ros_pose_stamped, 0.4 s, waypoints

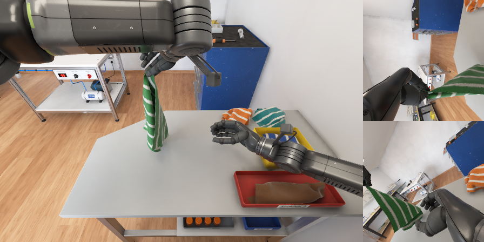R 473 -117 170, 1 98 -17, 100 -2 0, 36, tips 15 22 124, 21 72 125, 4 72 125, -12 73 121, -28 75 109. L 527 85 367, 20 71 -67, -96 28 0, 0, tips 15 -44 124, 23 -51 126, 5 -48 126, -13 -47 121, -27 -49 109. Base. Head 0 40. Camera 103 -2 574, 73 0 -68, 0 -100 0
right_pose: {position: {x: 0.4734, y: -0.1172, z: 0.1704}, orientation: {x: -0.547, y: -0.537, z: -0.457, w: 0.452}}
right_gripper: {position: 0.0356}
right_thumb: {thumb_x: 0.0151, thumb_y: 0.0216, thumb_z: 0.1240}
right_index: {index_x: 0.0210, index_y: 0.0721, index_z: 0.1251}
right_middle: {middle_x: 0.0040, middle_y: 0.0724, middle_z: 0.1251}
right_ring: {ring_x: -0.0123, ring_y: 0.0731, ring_z: 0.1214}
right_little: {little_x: -0.0277, little_y: 0.0753, little_z: 0.1090}
left_pose: {position: {x: 0.5271, y: 0.0847, z: 0.3668}, orientation: {x: -0.550, y: 0.731, z: 0.244, w: 0.324}}
left_gripper: {position: 0.0000}
left_thumb: {thumb_x: 0.0148, thumb_y: -0.0438, thumb_z: 0.1237}
left_index: {index_x: 0.0234, index_y: -0.0508, index_z: 0.1259}
left_middle: {middle_x: 0.0050, middle_y: -0.0480, middle_z: 0.1257}
left_ring: {ring_x: -0.0125, ring_y: -0.0470, ring_z: 0.1214}
left_little: {little_x: -0.0273, little_y: -0.0486, little_z: 0.1095}
base: {forward: 0.0000, left: 0.0000, turn_left: 0.000}
head: {pan: 0.001, tilt: 0.697}

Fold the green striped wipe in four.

right_pose: {position: {x: 0.4602, y: -0.1030, z: 0.1630}, orientation: {x: -0.574, y: -0.509, z: -0.482, w: 0.424}}
right_thumb: {thumb_x: 0.0153, thumb_y: 0.0213, thumb_z: 0.1240}
right_index: {index_x: 0.0210, index_y: 0.0727, index_z: 0.1257}
right_middle: {middle_x: 0.0042, middle_y: 0.0717, middle_z: 0.1251}
right_ring: {ring_x: -0.0124, ring_y: 0.0730, ring_z: 0.1214}
right_little: {little_x: -0.0276, little_y: 0.0751, little_z: 0.1090}
left_pose: {position: {x: 0.5319, y: 0.0895, z: 0.3663}, orientation: {x: -0.605, y: 0.689, z: 0.264, w: 0.299}}
left_thumb: {thumb_x: 0.0177, thumb_y: -0.0632, thumb_z: 0.1142}
left_index: {index_x: 0.0196, index_y: -0.0361, index_z: 0.1197}
left_middle: {middle_x: 0.0047, middle_y: -0.0411, middle_z: 0.1223}
left_ring: {ring_x: -0.0125, ring_y: -0.0472, ring_z: 0.1211}
left_little: {little_x: -0.0272, little_y: -0.0486, little_z: 0.1095}
base: {forward: -0.0008, left: 0.0000, turn_left: 0.000}
